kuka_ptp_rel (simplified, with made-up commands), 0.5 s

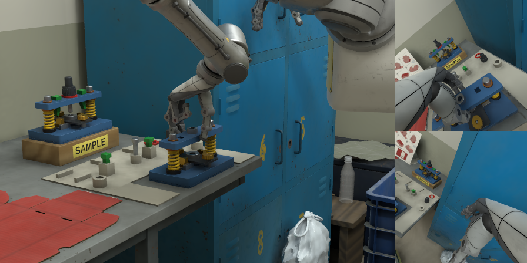R joints -30 74 69 131 -89 103 -141, 288 -456 312, -11 12 -99, 94 -31 -14, 104, tips 9 -10 133, 25 112 135, 7 113 135, -11 113 131. L joints 106 21 -117 132 35 -69 135, 436 -98 93, -2 -1 -100, -94 33 1, 47, tips 13 -18 134, 26 -81 136, 7 -82 136, -11 -47 60. Torso joints 706. Camera 89 1317 466, 22 -94 -25, -97 -23 -1

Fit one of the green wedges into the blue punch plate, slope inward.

R: PTP_REL {A1 0.01, A2 0.02, A3 -0.03, A4 -0.05, A5 -0.01, A6 -0.02, A7 -0.02}
L: PTP_REL {A1 1.55, A2 1.21, A3 1.43, A4 1.29, A5 1.98, A6 0.07, A7 -0.78}
L: GRIP(56.3)
L: SET_thumb({thumb_x -0.3, thumb_y 4.2, thumb_z 0.8})
L: SET_index({index_x -1.0, index_y -5.6, index_z 0.0})
L: SET_middle({middle_x 0.0, middle_y -4.5, middle_z 0.1})
L: SET_ring({ring_x 0.1, ring_y 3.7, ring_z 9.3})
